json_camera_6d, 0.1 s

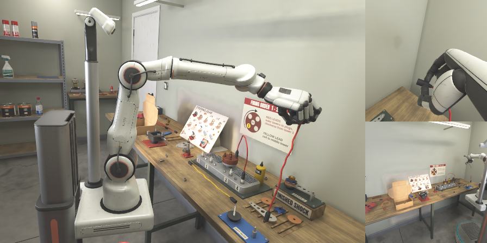R 465 11 899, 48 81 34, 72 -15 -68, 3, tips 25 49 155, 26 82 156, 9 64 89, -15 61 78, -32 60 71. Base. Camera 681, 8 -96 -27
{"arm": {"position": [0.465, 0.011, 0.899], "rotation": [0.496, -0.569, 0.656, 0.723, -0.148, -0.675], "gripper": 0.003, "thumb": [0.025, 0.049, 0.155], "index": [0.026, 0.082, 0.156], "middle": [0.009, 0.064, 0.089], "ring": [-0.015, 0.061, 0.078], "little": [-0.032, 0.060, 0.071]}, "base": [0.000, 0.000, 0.000]}

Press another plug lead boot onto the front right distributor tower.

{"arm": {"position": [0.450, 0.005, 0.914], "rotation": [0.401, -0.542, 0.738, 0.776, -0.226, -0.588], "gripper": 0.000, "thumb": [0.027, 0.057, 0.151], "index": [0.028, 0.073, 0.152], "middle": [0.009, 0.064, 0.089], "ring": [-0.015, 0.061, 0.078], "little": [-0.031, 0.059, 0.071]}, "base": [0.000, 0.000, 0.000]}
